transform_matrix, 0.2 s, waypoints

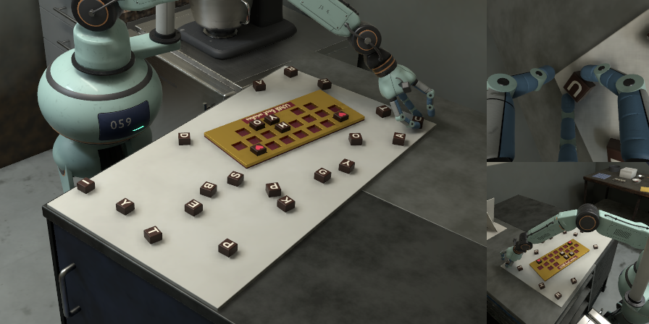R 573 594 959, 50 43 -75, -57 -48 -66, 36, tips 0 -26 147, 22 13 147, -23 13 147. Base. Camera 1744 -713 1962, -69 46 -56, 54 84 3
matrix: 0.645 -0.575 0.504 0.573 -0.764 -0.481 0.429 0.594 -0.004 -0.662 -0.749 0.959; gripper: 0.036; thumb: 0.000 -0.026 0.147; index: 0.022 0.013 0.147; middle: -0.023 0.013 0.147
base: 0.000 0.000 0.000

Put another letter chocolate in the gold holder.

matrix: 0.645 -0.574 0.505 0.573 -0.764 -0.480 0.430 0.594 -0.004 -0.663 -0.749 0.957; gripper: 0.028; thumb: 0.000 -0.022 0.146; index: 0.019 0.011 0.146; middle: -0.019 0.011 0.146
